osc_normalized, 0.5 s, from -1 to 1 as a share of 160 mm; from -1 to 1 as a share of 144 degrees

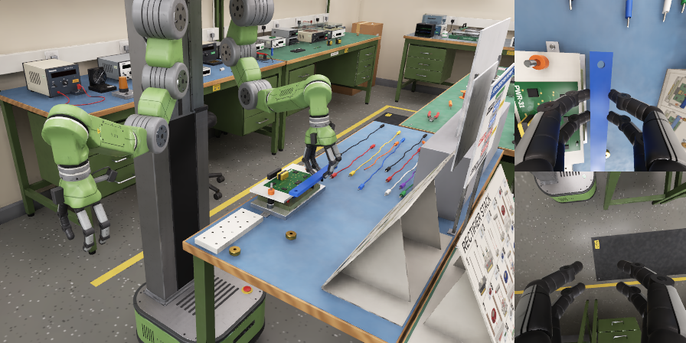R 218 -581 926, 0 0 -100, 100 -7 0, 49, tips 18 -33 147, 18 33 147, -18 32 146, -18 -32 147. L 445 98 902, 18 -1 -98, 98 1 18, 22, tips 19 18 146, 18 -20 146, -18 -20 146, -18 18 146. Base. Camera 977 -1011 1472, -52 74 -43, 81 59 3

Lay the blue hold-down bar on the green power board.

[0.000, 0.000, 0.000, 0.000, 0.000, 0.000, 0.22, 0.000, 0.000, 0.000, 0.000, 0.000, 0.000, 0.000, 0.000, 0.000, 0.000, 0.000, 0.000, -0.263, -0.061, 0.075, -0.001, 0.000, 0.000, 0.89, 0.000, 0.000, 0.000, 0.000, 0.000, 0.000, 0.000, 0.000, 0.000, 0.000, 0.000, 0.000, 0.000, 0.000, 0.000]
